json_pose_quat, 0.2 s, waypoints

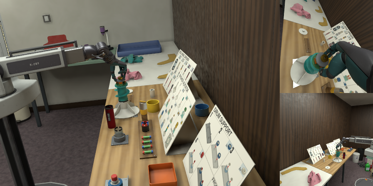R 520 447 1002, 0 0 -100, 37 93 0, 49, tips 15 16 122, 25 80 123, 6 80 123, -8 32 78, -18 32 70. Base. Camera 1253 -1066 1555, -35 86 -37, 94 33 -10
{"arm": {"position": [0.520, 0.447, 1.002], "rotation": [0.000, -0.190, -0.982, -0.002], "gripper": 0.049, "thumb": [0.015, 0.016, 0.122], "index": [0.025, 0.080, 0.123], "middle": [0.006, 0.080, 0.123], "ring": [-0.008, 0.032, 0.078], "little": [-0.018, 0.032, 0.070]}, "base": [0.000, 0.000, 0.000]}

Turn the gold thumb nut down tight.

{"arm": {"position": [0.531, 0.437, 1.002], "rotation": [0.000, -0.174, -0.985, -0.002], "gripper": 0.047, "index": [0.024, 0.078, 0.123], "middle": [0.006, 0.079, 0.123], "ring": [-0.009, 0.031, 0.078]}}
